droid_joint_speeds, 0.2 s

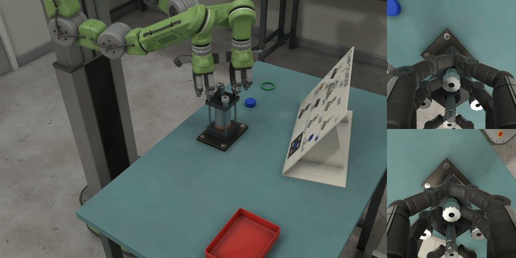R joints -19 1 66 47 117 152 -1, 524 -49 190, 0 0 -100, -72 69 0, 0, tips 18 -8 142, 18 3 141, -18 18 146, -18 -18 146. L joints -17 29 39 42 125 142 -83, 612 40 191, 0 0 -100, 72 -70 0, 0, tips 19 7 142, 18 -4 141, -18 -18 146, -18 18 146. Torso joints 824. Base. Camera 1219 -993 935, -49 62 -61, 81 59 -5

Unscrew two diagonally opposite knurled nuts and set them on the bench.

[0.05, 0.02, 0.25, -0.43, 0.31, -0.38, -1.78, 1.00, 0.000, 0.000, 0.000, 0.000, 0.000, 0.000, 0.000, 0.000, 0.000, 0.000, 0.000, 0.000, 0.01, -0.13, -0.12, 0.42, -0.27, 0.34, 1.78, 1.00, 0.000, 0.000, 0.000, 0.000, 0.000, 0.000, 0.000, 0.000, 0.000, 0.000, 0.000, 0.000, 0.000, 0.000, 0.000, 0.00]
